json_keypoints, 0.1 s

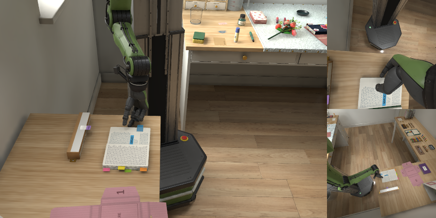R 364 -269 25, 48 -55 -68, -40 56 -73, 12, tips 15 28 124, 15 66 125, 6 43 74, -10 40 66. Base. Camera 1324 -504 827, -75 29 -60, 34 94 3
{"arm": {"points": [307.2, -202.6, 107.5, 370.6, -277.9, 37.0, 357.8, -260.2, 13.8], "thumb": [15.0, 27.8, 124.3], "index": [14.8, 65.8, 125.5], "middle": [6.2, 43.3, 74.4], "ring": [-10.0, 39.9, 65.8]}, "base": [0.0, 0.0, 0.000]}

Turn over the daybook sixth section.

{"arm": {"points": [310.8, -203.3, 109.1, 374.2, -278.4, 38.5, 361.4, -260.7, 15.3], "thumb": [14.6, 28.1, 124.3], "index": [14.5, 66.9, 125.6], "middle": [6.1, 43.2, 74.4]}, "base": [-0.1, 0.0, 0.000]}
